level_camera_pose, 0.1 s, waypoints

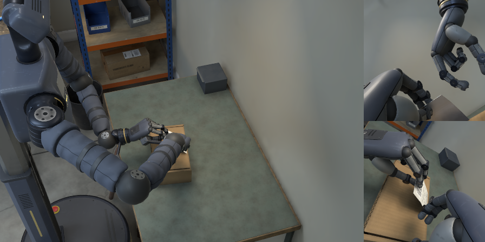R -29 1390 1104, 0 100 0, 14 0 99, 31, tips 15 24 125, 23 70 125, 6 70 125, -10 40 66, -22 39 59. L -69 1391 1196, 87 48 13, -47 88 -6, 0, tips 15 -42 123, 23 -53 125, 6 -53 124, -10 -43 56, -22 -42 51. Base. Camera 1543, 0 74 68, 100 0 0
R493848526500600500514500599031t500500500i500500500m500500500r500500500l500500500 L483848549587548513453588494000t500500500i500500500m500500500r500500500l500500500 B500500500

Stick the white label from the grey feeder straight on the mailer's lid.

R498854539500600500513500599031l500500499 L478856548587548511453588494001t500492497i499504499m500503499l501501501
